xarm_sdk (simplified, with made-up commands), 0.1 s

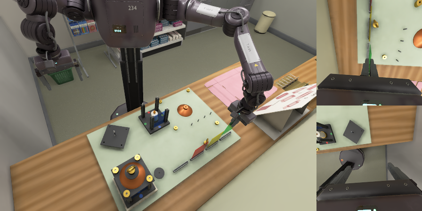R 403 -248 343, 0 0 -100, 41 -91 0, 110. L 532 504 142, 0 0 -100, -91 -42 -1, 2. Base. Camera 923 44 818, -61 11 -78, 11 99 6
right.set_servo_cartesian([403.3, -247.9, 342.7, 179.9, -0.1, 24.1])
right.set_gripper_position(850)
left.set_servo_cartesian([531.8, 504.0, 141.6, -179.7, 0.1, -65.3])
left.set_gripper_position(13)
base.move(0.0, 0.0, 0.0)

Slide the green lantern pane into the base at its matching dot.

right.set_servo_cartesian([402.8, -248.1, 342.9, 179.8, -0.2, 24.1])
left.set_servo_cartesian([521.8, 469.3, 176.2, -179.7, 0.1, -72.6])
left.set_gripper_position(0)
base.move(0.0, 0.1, 0.0)
